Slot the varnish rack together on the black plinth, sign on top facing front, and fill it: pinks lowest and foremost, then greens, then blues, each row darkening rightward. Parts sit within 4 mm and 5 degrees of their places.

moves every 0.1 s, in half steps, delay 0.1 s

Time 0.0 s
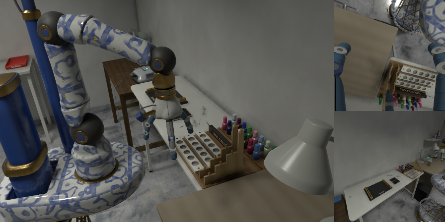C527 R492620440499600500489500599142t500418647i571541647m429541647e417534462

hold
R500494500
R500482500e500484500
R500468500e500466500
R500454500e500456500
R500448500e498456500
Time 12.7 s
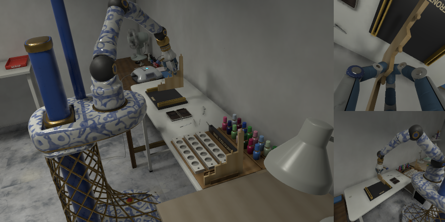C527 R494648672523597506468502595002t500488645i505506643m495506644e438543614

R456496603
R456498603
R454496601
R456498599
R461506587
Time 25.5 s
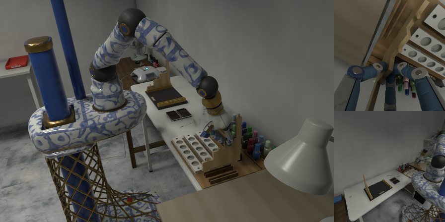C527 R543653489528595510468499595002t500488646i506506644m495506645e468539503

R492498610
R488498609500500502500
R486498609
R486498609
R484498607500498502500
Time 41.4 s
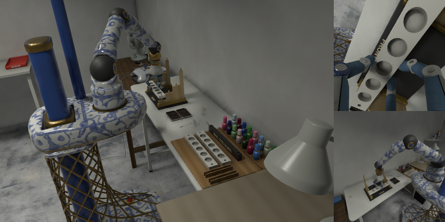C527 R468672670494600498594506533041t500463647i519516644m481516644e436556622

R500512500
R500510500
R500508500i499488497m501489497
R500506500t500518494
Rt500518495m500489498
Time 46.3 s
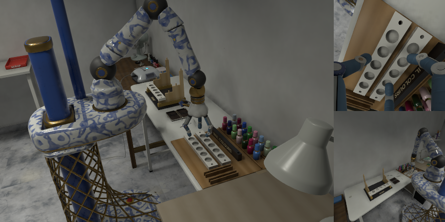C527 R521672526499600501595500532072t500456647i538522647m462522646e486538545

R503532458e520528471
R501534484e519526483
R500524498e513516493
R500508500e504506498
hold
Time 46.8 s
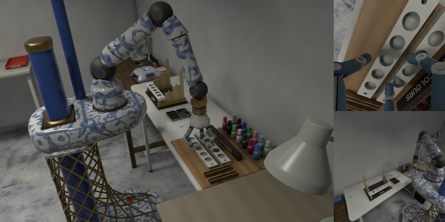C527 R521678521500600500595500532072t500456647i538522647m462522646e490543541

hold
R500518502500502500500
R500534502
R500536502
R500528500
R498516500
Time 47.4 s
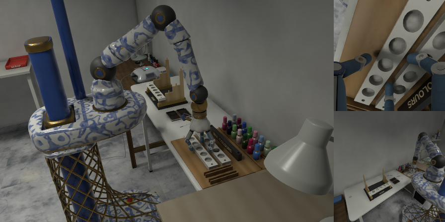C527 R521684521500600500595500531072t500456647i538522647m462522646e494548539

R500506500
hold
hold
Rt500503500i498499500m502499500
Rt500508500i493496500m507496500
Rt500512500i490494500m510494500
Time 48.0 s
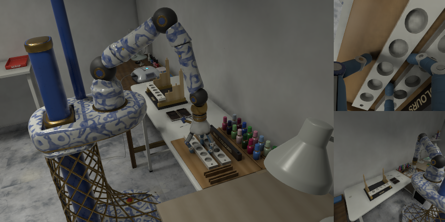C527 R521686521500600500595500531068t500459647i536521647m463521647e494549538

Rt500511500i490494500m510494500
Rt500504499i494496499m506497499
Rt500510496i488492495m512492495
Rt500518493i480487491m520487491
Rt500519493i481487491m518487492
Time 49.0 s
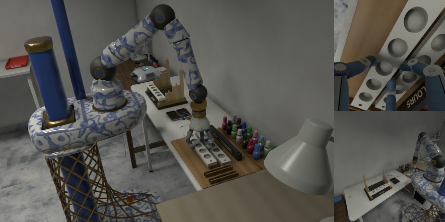C527 R521680524500600500595500532042t500464646i520516644m479516644e491544542

R483472593500500502500i494483495m506484495
R480476603
R478478607500500502500
R478478607i496483495m505484495e467480586
R476478606500500502500e463482585
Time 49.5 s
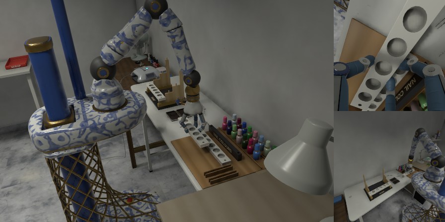C527 R515674551499600500595501531043t500463647i520515644m479515644e484537562

R472476606i497483496m504484496
R466476604500500502500
R464478602500500502500t500524492i498483496m502484496
R462478601
R458476599
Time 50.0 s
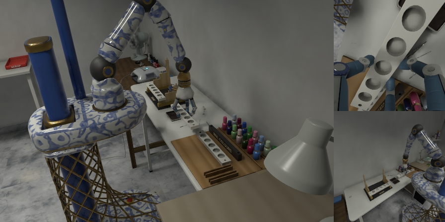C527 R506668579498600499595502531043t500462647i521514645m479515644e471533581

R452476597500498502500
R448478596
R448478596502500502500
R447478594
R451480594500500502500
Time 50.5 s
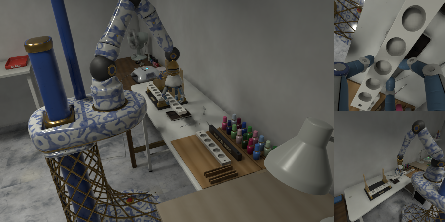C527 R492662605497600499595503532043t500462647i521514645m479515644e454530593

R454482597
R456484601e449510538
R460486603e455516539
R466490604502500502500e463522539
R472492604e471528538
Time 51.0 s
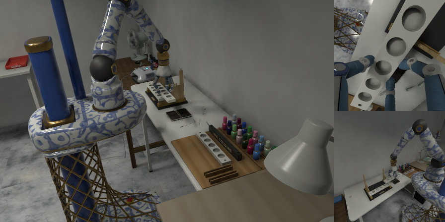C527 R481658632496600498595504532043t500462647i521514645m479515644e441533603

R480494607
R484496609
R486498607
R488500603500500502500
R493502594m501484496
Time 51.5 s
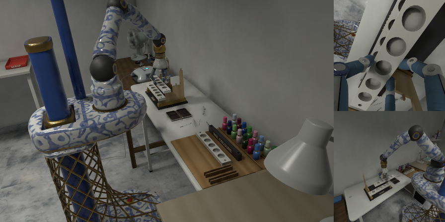C527 R476657660495600497595505531043t500462647i521514645m479514644e437544615

R496504580
R508512553
R518518525
R517514507
R508504501
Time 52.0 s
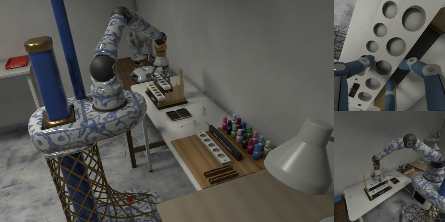C527 R478661673495600497595506532043t500462647i521514645m479514644e440554620

hold
hold
R504502502502498498500
R508506507504498496500
R506510504502500498500
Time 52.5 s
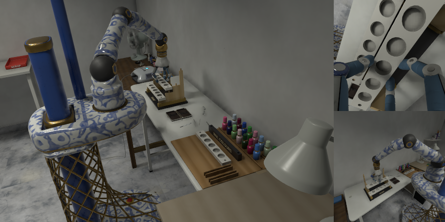C527 R479661674496600499595504532043t500462647i521514645m479514644e440554620

R502510500
R500512500
R500512500
R500512500
R498510498
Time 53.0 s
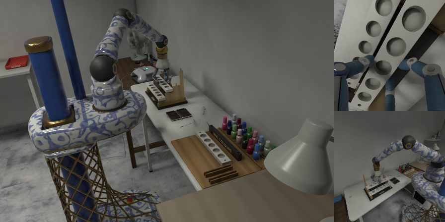C527 R479665674496600499595504532043t500462647i521514645m479514644e441557621

R498508498
R500506500
R500504500
hold
hold
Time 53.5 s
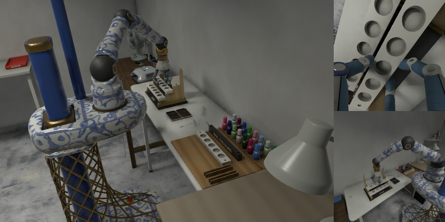C527 R479666674496600499595504532043t500462647i521514645m479514644e441557622

hold
Rt500519494i496492497m503492498
Rt500507498i499496499m500496499
Rt500499500i501500500m499500500
Rt500498500i502500500m499500500
Rt500498500i502500500m498500500
R500500500t500498500i503501500m497501500
Rt500495500i508503501m492503501
Rt500492500i516507502m485507502
Rt500495500i513506502m487506502
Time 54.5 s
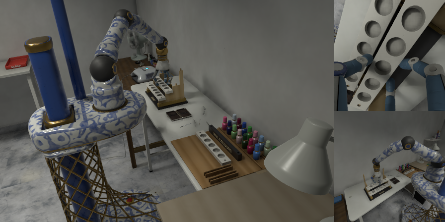C527 R479667674496600499595504532055t500456647i526517645m474517645e441557622

Rt500499500i509504501m491504501
R500496500t500503500
R494482498
R491464491i501500500
R488448473t500501500i501500500
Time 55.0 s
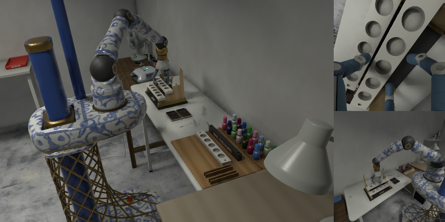C527 R478664673496600499595504532072t500455647i537522647m463522646e440554620

R492444447e477438466
R504462420
R516486399
R525498390
R527500390
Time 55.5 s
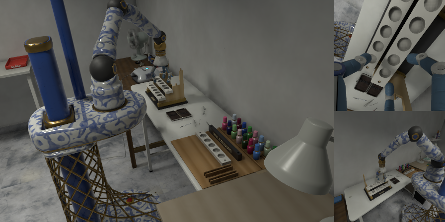C527 R479655654496600500595504532072t500456647i538522647m462522646e439539609

R529502390498500498500
R534504392
R540506395
R546510397
R550512400e540492471
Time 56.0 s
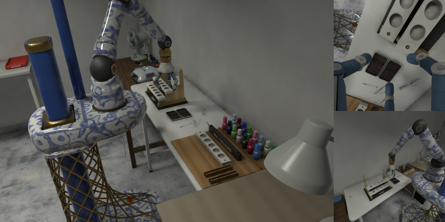C527 R488656626497600500595503532072t500456647i538522647m462522646e447531598

R554514402e544498473
R558516404e550504472
R563518407e556508470
R563518409e559510468
R561518406500500498500e559510466
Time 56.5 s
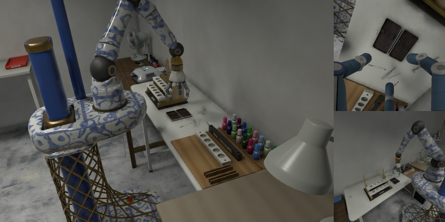C527 R504661600497600500595503532072t500456647i538522647m462522646e462532590

R558518404e557512462
R554520404
R552520404498500498500
R548520399
R544518397
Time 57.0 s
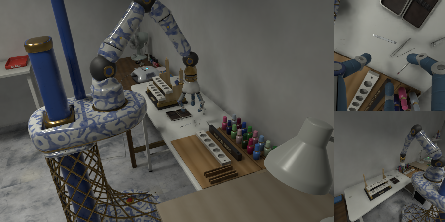C527 R519666575498600500595502532072t500456647i538522647m462522646e477536578

R540520397500500498500
R536518396
R532520394
R532518394500502498500
R530518396
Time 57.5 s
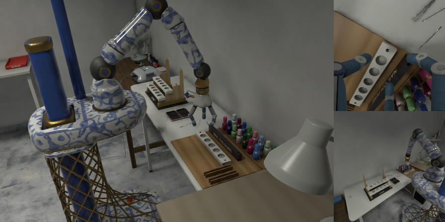C527 R529671547498600500595501532072t500456647i538522647m462522646e489542560

R525516406e526526448
R522516421498500498500e521526458
R516522449e518524469
R508526473500500498500e516522479
R503518490
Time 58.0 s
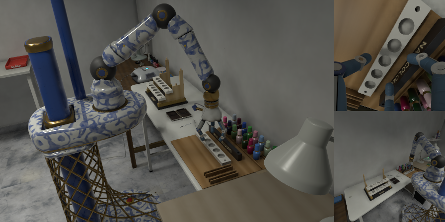C527 R535677527499600500595501532072t500456647i538522647m462522646e494549549

hold
hold
hold
hold
R500516500
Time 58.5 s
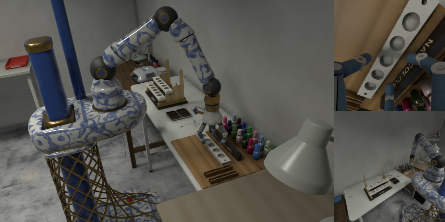C527 R535678526500600501595500532072t500456647i538522647m462522646e495549549

R502534500498500500500
R502538500
R500530502
R500516500
R500504500
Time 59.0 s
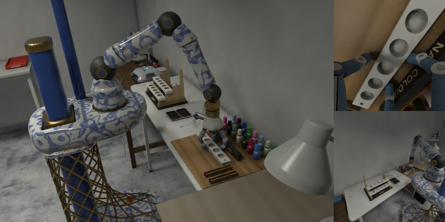C527 R536686526500600500595500532072t500456647i538522647m462522646e498555548

hold
hold
Rt500503500i498499500m502498500
Rt500509500i493496500m507496500
Rt500512500i490494500m510494500
Rt500505500i496498500m504498500
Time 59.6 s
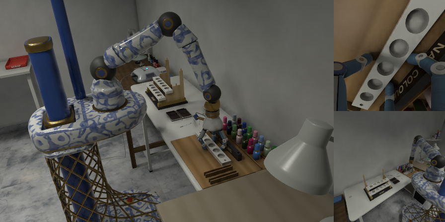C527 R536686526500600500595500532064t500461647i535520647m466520646e498554548

Rt500504498i494497498m505496498
Rt500511496i487492495m512492495
Rt500518493i479487491m521487491
Rt500518494i483487493m518488493
R500496500t500522493i486486494m515487494
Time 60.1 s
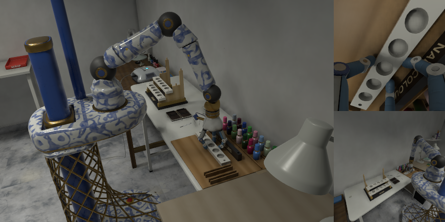C527 R535686526500600500595500532045t500464646i522517644m478517643e498555548

R500480502i491486495m508487496
R497464510t500521493i492485495m507486496
R487460539i492484495m507485496
R479462571500500502500
R473466592i493483495m506484495
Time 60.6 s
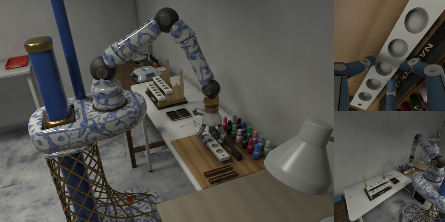C527 R534679532500600500595500532043t500464646i521516644m479516644e493547554

R470468602
R468468604500500502500i494483495m505484495
R466468604
R464470604500500502500i496483496m504485496e452474571
R460470601e449476568
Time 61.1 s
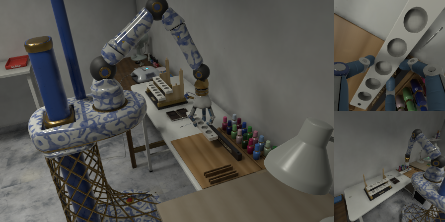C527 R525670559499600499595501532043t500463646i521515644m479515644e482539572

R458468601500500502500
R454468599i496483495m503484496
R450468596500500502500i485489492m513490493
R449468594
R445470592
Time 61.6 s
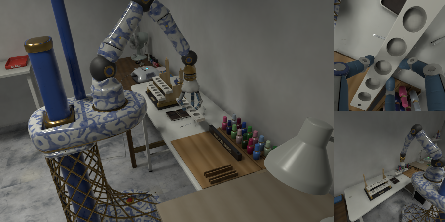C527 R513662585498600498595502532042t500463646i520515644m480515644e466532586

R441470592502500504500t500522493i490488494m511487494
R439470592i491488494m510488494
R439470590
R443472592
R446474596e445502532
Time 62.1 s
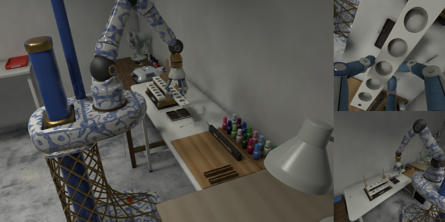C527 R497654609497600499595503531039t500464646i517516643m483516643e450528593

R456478601500498502500
R462482605
R472486608
R480488609
R490494610
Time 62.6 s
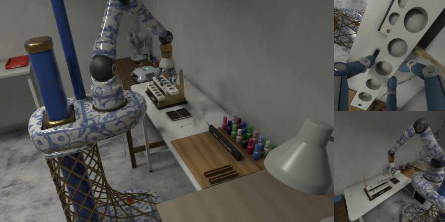C527 R486649637496600498595504532039t500464646i517516643m483516643e441533603

R497496612
R503498613
R504500609
R507502597502500502500
R510504581
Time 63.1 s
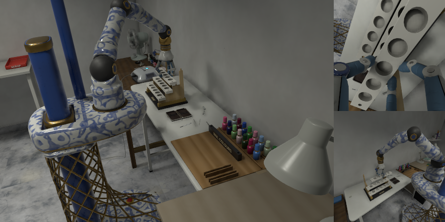C527 R485649667496600497595505532039t500464646i517516643m483516643e442548616

R518512554
R522518526
R515514509
hold
hold
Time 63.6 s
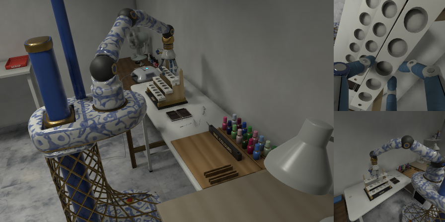C527 R489652677495600498595505532039t500464646i517516643m483516643e446557620

R502498498
hold
hold
hold
R502498498
hold
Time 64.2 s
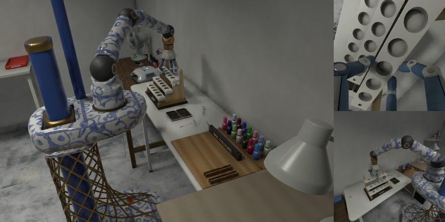C527 R489652677495600498595505532039t500464646i517516643m483516643e447556620

hold
hold
R502504502
R504510504498498500500
R504512504
R502512502e496512506
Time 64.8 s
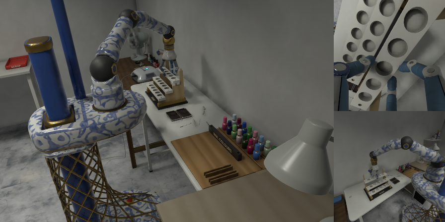C527 R490654678495600497594505533039t500464646i517516643m483516643e447559621

R500510500
R498512500
R500512498
R500512498
R500508498
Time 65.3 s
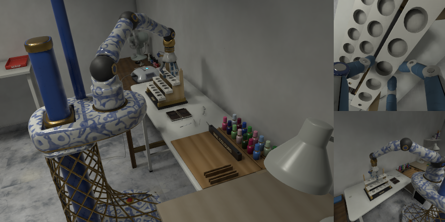C527 R490657678495600497594505533039t500464646i517516643m483516643e447561622

R500506500
hold
R500500500
Rm509487495
hold
Rt500516495i492492496m507492496
Rt500506499i498497499m502497499
Rt500499500i501500500m499500500
Ri502500500m499500500
Rt500498500i502500500m498500500
Rt500498500i503501500m497501500
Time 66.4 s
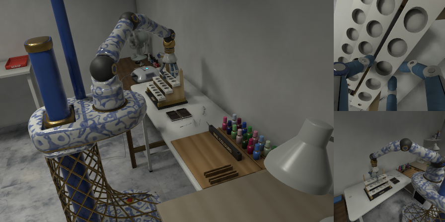C527 R490658678495600497594505533044t500461647i518517643m482517643e447561622

Rt500495500i509503501m491503501
Rt500491500i517505503m483506503
Rt500493500i516504503m484504503
Rt500498500
R500500500t500503500i506501501m494501501
Rt500503500
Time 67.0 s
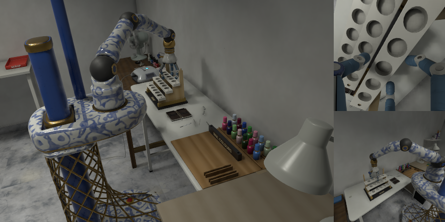C527 R490658678495600497594505533071t500454647i535522646m464522646e447561622

R498496500m498500500
R494480498i501500500
R490460495
R485436491
R479416484
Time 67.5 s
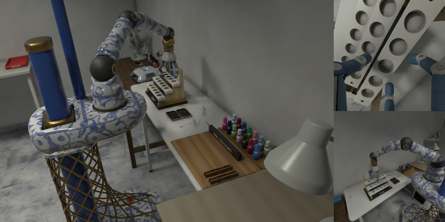C527 R488652677495600498594505533072t500456647i537522647m462522646e445555620

R485410463500500498500
R495418435
R511444413
R526472398e492442449
R534492392498500498500
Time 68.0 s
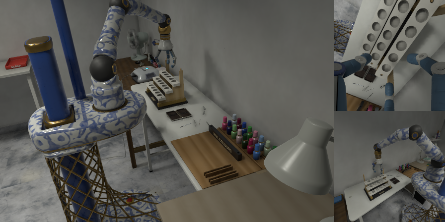C527 R488633662496600499594504533072t500456647i538522647m462522646e440536607

R535502390
R539508391
R541512391500500498500
R542516393
R542518395500500496500
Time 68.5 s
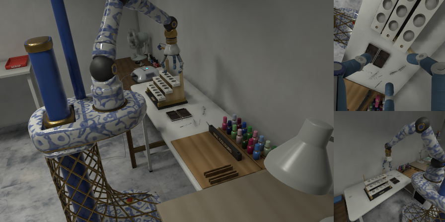C527 R498635633498600499594502533072t500456647i538522647m462522646e444527594

R546524399
R546528399500502496500e530496480
R548532401
R548534403500500496500
R550536404500500496500
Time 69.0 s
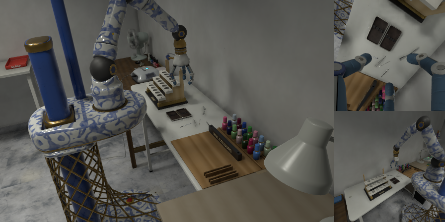C527 R510642606501600501595499532072t500456647i538522647m462522646e453526587

R550536404500500496500
R548536403500500496500
R548536403500500494500
R550534404
R550536404500500496500
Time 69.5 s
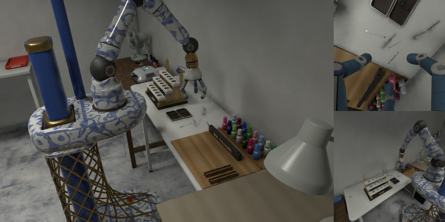C527 R524652580505600502594495533072t500456647i538522647m462522646e468530578

R550536404500500496500e557526458
R548536403500500494500e556530454
R547536405502500494500e554530448
R548536403
R548536403500502496500
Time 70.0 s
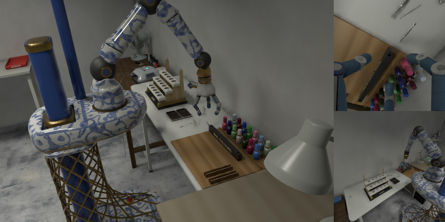C527 R537662555508600503594492533072t500456647i538522647m462522646e484538565

R547534405500502494500
R543530415
R536528429500500496500
R524530454
R514530475
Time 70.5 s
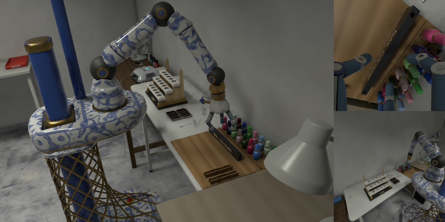C527 R548671532510599504594489532072t500456647i538522647m462522646e494548551

R505518490500500498500
hold
hold
hold
hold
